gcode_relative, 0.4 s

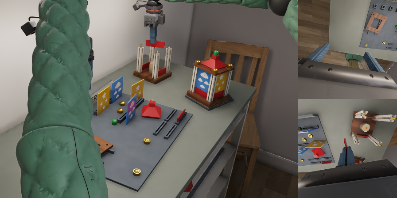R 904 -381 213, -7 -2 -100, 22 -97 0, 2. L 687 362 340, 0 0 -100, 0 -100 0, 110. Base. Camera 216 852 709, 42 -77 -48, -85 -52 8

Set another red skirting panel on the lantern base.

T1 G91 G1 X44.0 Y-40.5 Z-6.3 A0.0 B0.9 C-14.6 S0.4
T2 G91 G1 X0.4 Y0.3 Z-0.3
